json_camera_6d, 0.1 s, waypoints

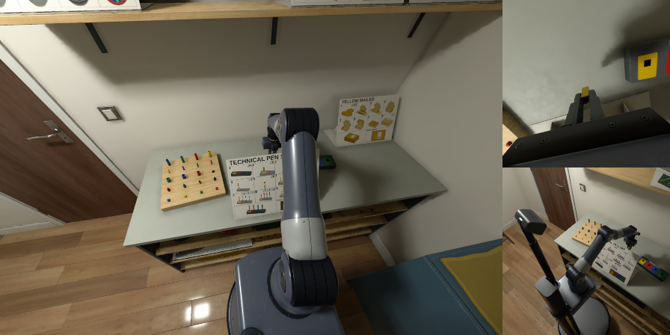R 115 -67 936, 0 65 76, 99 -10 9, 14. Base. Head -9 49. Camera 1598, 0 -65 -76
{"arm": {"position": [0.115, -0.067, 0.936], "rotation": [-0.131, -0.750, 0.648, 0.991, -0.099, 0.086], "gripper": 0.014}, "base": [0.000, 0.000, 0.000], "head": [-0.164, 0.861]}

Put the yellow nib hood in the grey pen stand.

{"arm": {"position": [0.252, -0.080, 0.955], "rotation": [-0.059, -0.755, 0.653, 0.998, -0.046, 0.037], "gripper": 0.000}, "base": [0.000, 0.000, 0.001], "head": [-0.154, 0.858]}
